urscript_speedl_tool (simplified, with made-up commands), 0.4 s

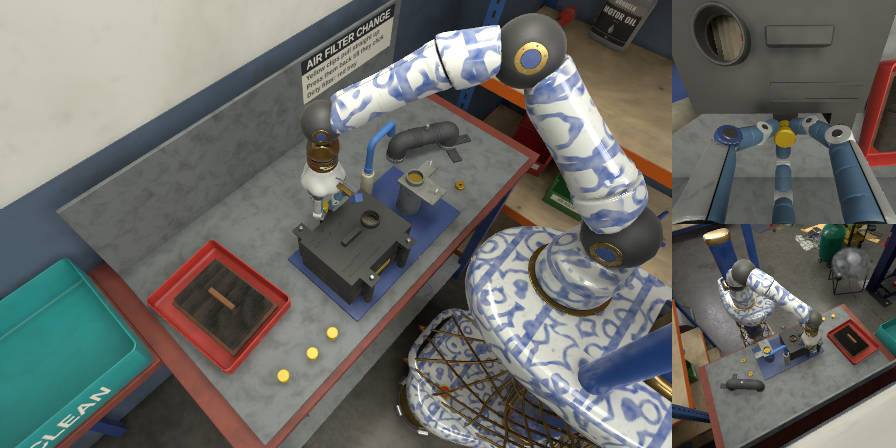R -20 759 526, 0 100 0, -96 0 -29, 13, tips 0 -13 145, 13 7 145, -13 6 145. Base. Camera 1725, 1 85 53, 100 -1 0

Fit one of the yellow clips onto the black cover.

speedl(in_tool([-0.001, -0.001, -0.001, 0.00, 0.00, 0.00]), a=5)
rq_move(222)
set_thumb([0.000, -0.028, 0.010])
set_index([0.030, 0.016, 0.013])
set_middle([-0.031, 0.017, 0.013])
set_base([0.000, 0.000, 0.000])
